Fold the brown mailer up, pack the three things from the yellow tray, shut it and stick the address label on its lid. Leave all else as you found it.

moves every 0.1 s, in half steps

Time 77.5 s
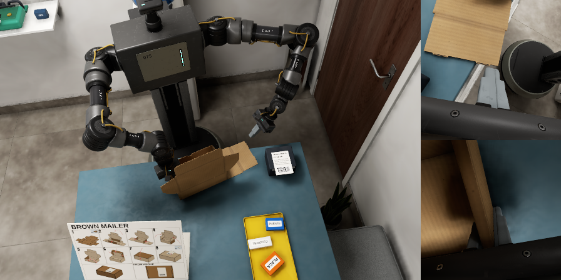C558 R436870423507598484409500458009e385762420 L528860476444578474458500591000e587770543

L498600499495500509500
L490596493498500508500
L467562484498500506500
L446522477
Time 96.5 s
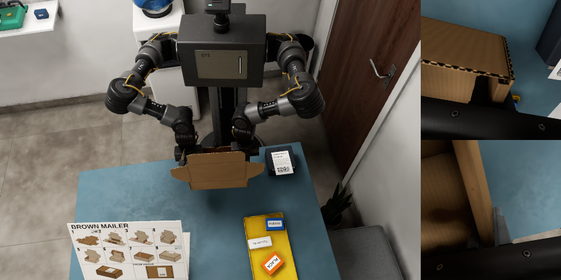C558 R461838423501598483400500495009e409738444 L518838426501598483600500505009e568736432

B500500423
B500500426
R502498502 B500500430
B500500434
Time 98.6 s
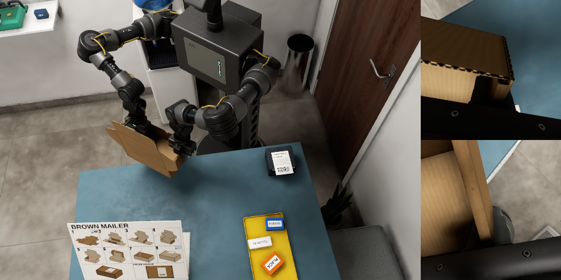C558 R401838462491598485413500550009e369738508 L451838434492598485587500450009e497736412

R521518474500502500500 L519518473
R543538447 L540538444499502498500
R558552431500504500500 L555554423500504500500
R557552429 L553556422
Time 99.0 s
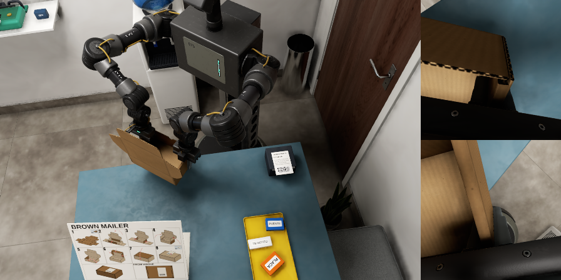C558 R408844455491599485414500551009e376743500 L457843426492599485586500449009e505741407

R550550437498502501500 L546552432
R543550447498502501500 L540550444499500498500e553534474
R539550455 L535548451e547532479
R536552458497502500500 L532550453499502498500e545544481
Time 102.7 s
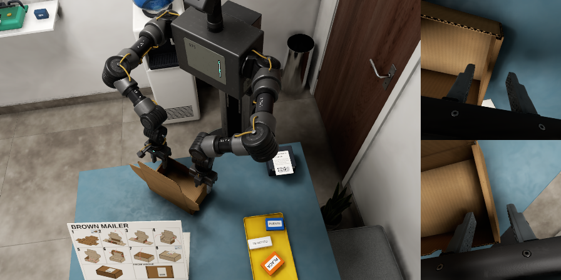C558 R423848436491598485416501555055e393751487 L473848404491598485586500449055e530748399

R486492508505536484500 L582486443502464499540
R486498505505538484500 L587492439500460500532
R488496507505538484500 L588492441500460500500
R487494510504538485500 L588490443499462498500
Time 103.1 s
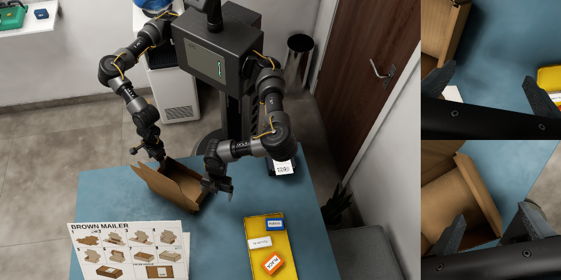C558 R421846436498599489430506571080e388753489 L488846394494598484595501469102e546747399

R487494512502538483500 L579498435499462498500
R486494511502538483500e467506520 L572508423499462498500e556524505
R486496508504536482500 L566516415500460500500
R488494507505536484500 L566516415500460500500
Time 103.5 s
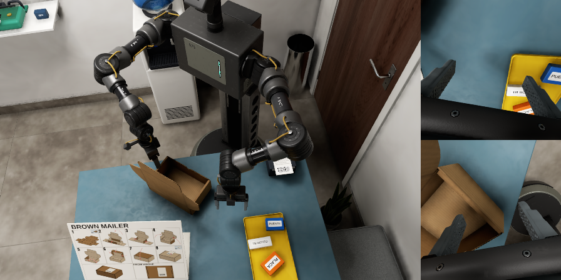C558 R418845439507599491455512588080e382754493 L504846378500598483600500498101e558751399

R488494507505538484500 L567516416500462500500
R489494508504538485500 L567514416499462498500
R487494510502536483500 L565512418499462498500
R486494508502536483500 L564514416499462498500
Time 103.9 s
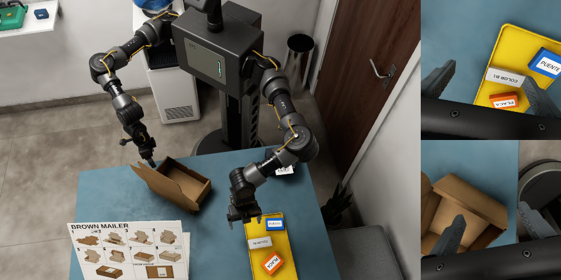C558 R416844440516598490479513597080e376757497 L517849362504599484597500524101e562755400

R486494508504538482500 L566516415500462500500
R486494508505538484500 L566516415498462501500e484512495
R488492507505536484500 L566514415497460500500e475516494
R488492507504536485500 L564512416497460500500
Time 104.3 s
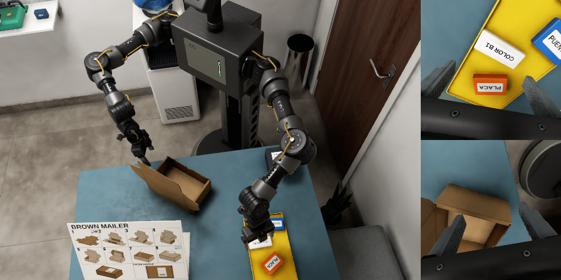C558 R413843441523597488503511599080e370761503 L529852348508599485589500545101e560758399

R488496507502536483500 L561514421499464498500
R486494505504534485500 L558514424499466498500
R486494505504534485500 L540510444499474498500
R488494507504534485500 L520504470
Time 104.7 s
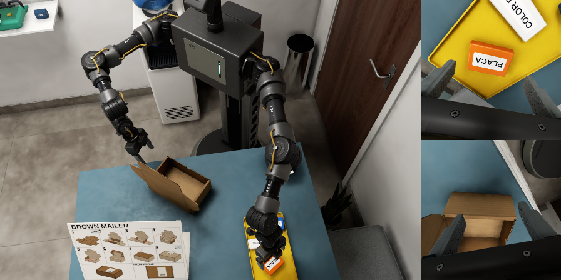C558 R411841442530594484530507595080e364764508 L542855332512599488574499567101e548766397

R486494508502536483500
R488492507502536483500
R489494506503528488500e483508523
R494498502502514493500 Le500504500
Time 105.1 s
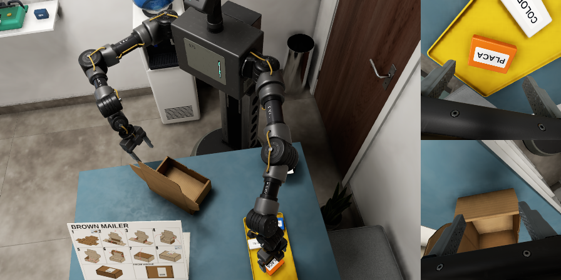C558 R408840444535591478550501587080e360768514 L542855331512598488573500568101e546767397

hold
hold
R500496500
hold
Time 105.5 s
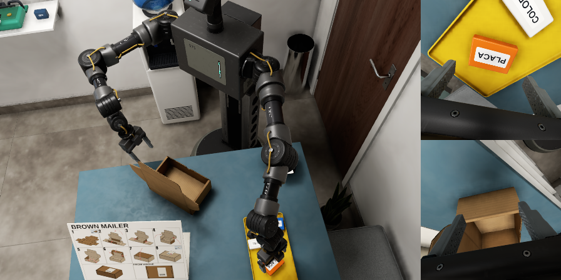C558 R408840443536591478553500585080e359768515 L542855330512598487573500568101e546768397

hold
L501500502
R498500501 L503500500
hold
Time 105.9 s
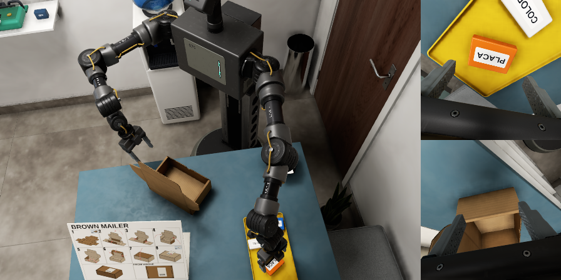C558 R408840444536591478553500585080e359768515 L542855331512598487573499568101e546768397

hold
hold
L498532501500504500500
L497566502500508500500
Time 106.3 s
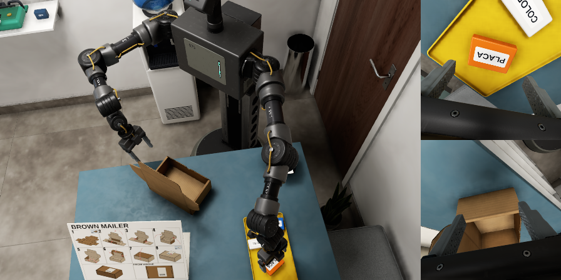C558 R408840444536591478553500585080e359768515 L542856330512598487574500568101e546768397

L500580503
L499562498
L499536498
L498512501
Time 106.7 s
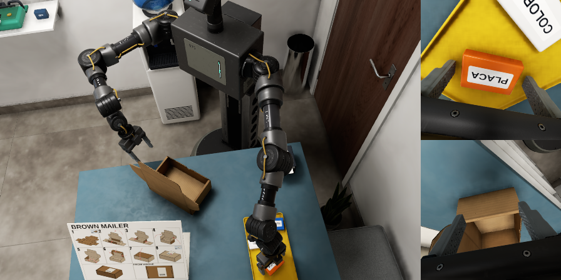C558 R408840444536591478553500585080e359768515 L542868331512598487576499566101e542778397

hold
L500498500498500501460
L500500500500500500460
L500500500500500500460
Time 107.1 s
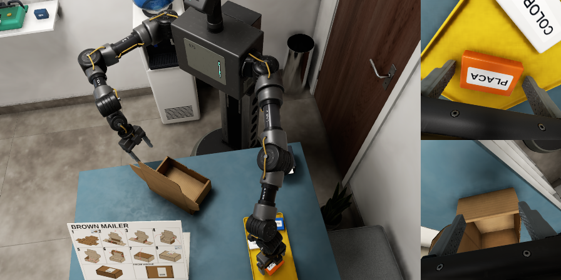C558 R408840444536591478553500585080e359768515 L542869331512598487575500566099e543778397

L500500500500500500460
L500498500500500500460
L500498500500500500490
L500498500500500500490
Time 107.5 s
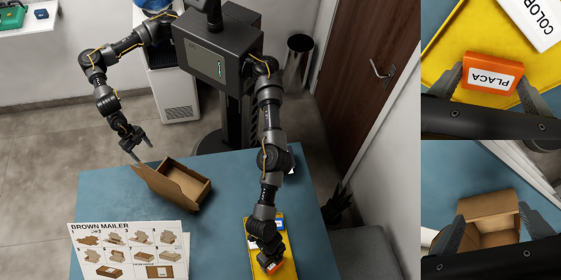C558 R408840444536591478553500585080e359768515 L542869331512598487575500566079e543778397

L500500500500500500490
hold
hold
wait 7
L497460502
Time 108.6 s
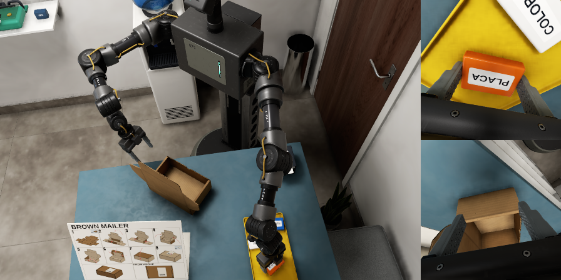C558 R408840444536591478553500585080e359768515 L542869331512598487575500566079e542778397

L490426513
L469424541500496500500
L448452574500494500500
L432472589500492500500
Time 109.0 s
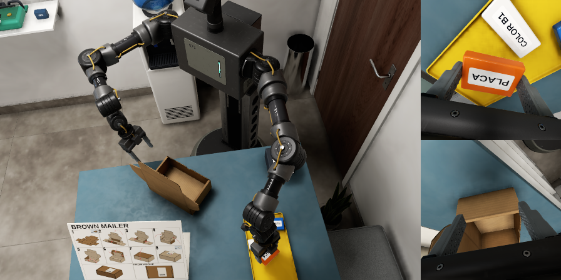C558 R408840444536591478553500585080e359768515 L535857340512598486574500568079e553766398

R500500500 L427478593501492502500
L427480593503492500500e512478503
L429480592503492500500e500478500
L427478593503490500500e484468499
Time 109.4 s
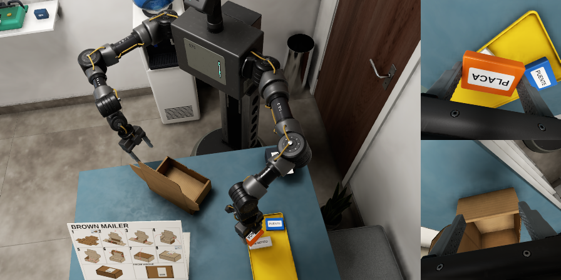C558 R408840444536591478553500585080e359768515 L521852357513598487570500571079e558762398

L427478593501490502500e473466498
L431480595502490499500e463464498
L427478593502492499500e455466497
L429480594502492499500e443464498
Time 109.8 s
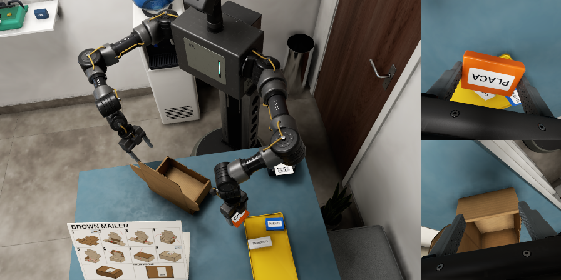C558 R408840444536591478553500585080e359767515 L507848375513598487566501575079e552755398

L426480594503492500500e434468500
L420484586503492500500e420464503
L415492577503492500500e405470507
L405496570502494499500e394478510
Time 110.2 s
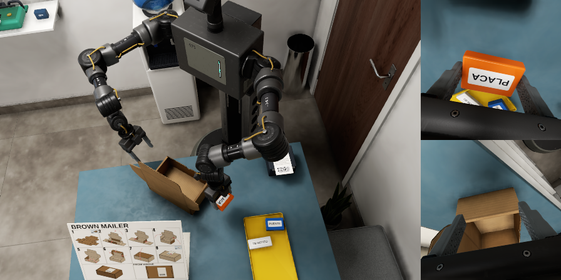C558 R408840444536591478553500585080e359768515 L494845389514598489562500578079e537748398

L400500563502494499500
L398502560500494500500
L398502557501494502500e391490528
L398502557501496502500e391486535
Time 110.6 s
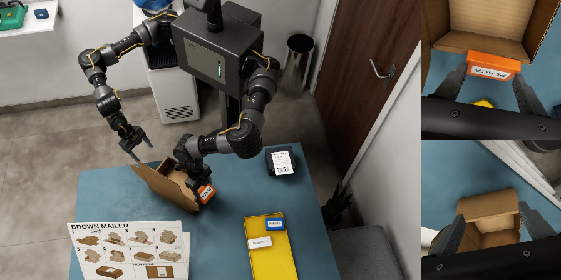C558 R408840444536591478553500585080e359767515 L472845402514598490559500581069e516747402

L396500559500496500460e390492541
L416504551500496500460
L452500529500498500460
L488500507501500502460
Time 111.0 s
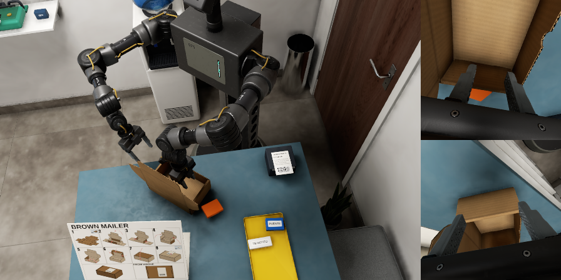C558 R407840444536591478553500585080e359767515 L458846410515598490557500582036e499747408

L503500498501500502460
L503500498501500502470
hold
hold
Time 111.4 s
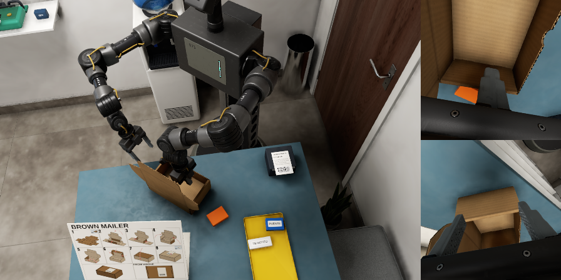C558 R408840444536591478553500585080e359767515 L458846410514599491557500582000e500747408

hold
L506500498501500502540
L534500479508506507540
L564500459514512515540
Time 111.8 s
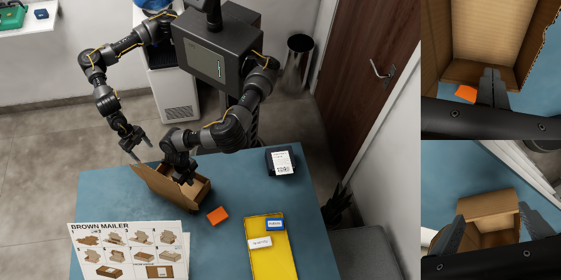C558 R407840444536591478553500585080e359767515 L462846408512599493559499581007e503747406

L584498446517516519540
L589498445520516520540
L587498446520516520540e640504476
L581498448520518520540
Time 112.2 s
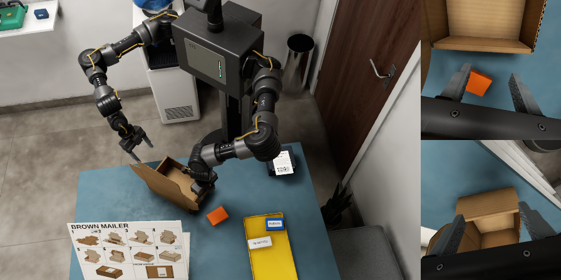C558 R408840444536591478553500585080e359768515 L477846398500600504567497574058e531748399

L568504451519518521540
L551512451521518521530
L538522454523518523500
L526528452521518521500
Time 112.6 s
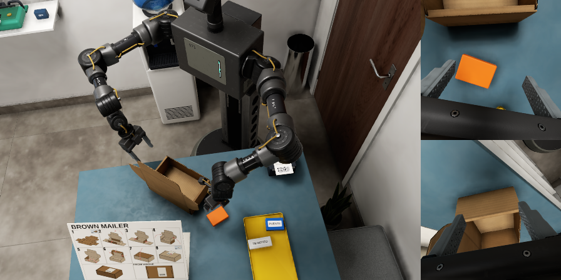C558 R408840444536591478553500585080e359768515 L487848389487597519576498565102e548752398

L506548452517516519500e498554494
L489560453515512516500
L487548470509508508500
L492522486502504503500
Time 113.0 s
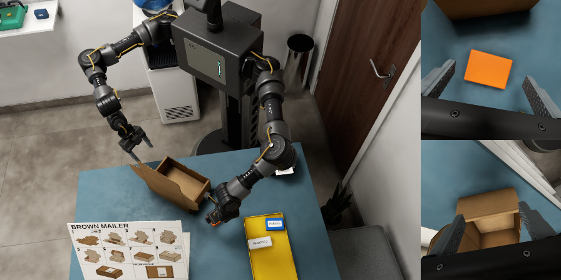C558 R408840444536591478553500585080e359767515 L487858380479593531582500558102e545762397

hold
hold
hold
hold
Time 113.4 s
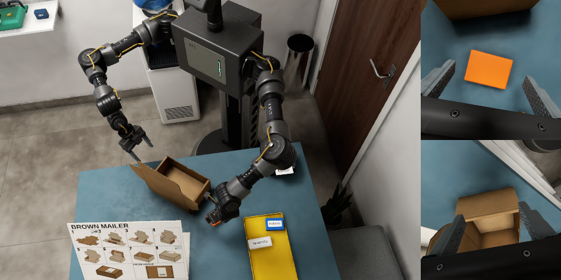C558 R408840444536591478553500585080e359767515 L488858380479593530582500558102e544762397

hold
hold
L500500500
hold
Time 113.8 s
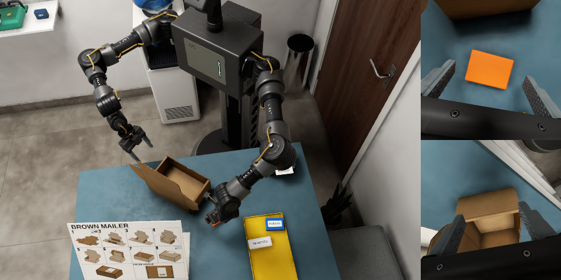C558 R408840444536591478553500585080e359768515 L487858380479593530582500558102e544762397

hold
hold
L497530502500504500500
L498556504500508500500
L498566504500508500500
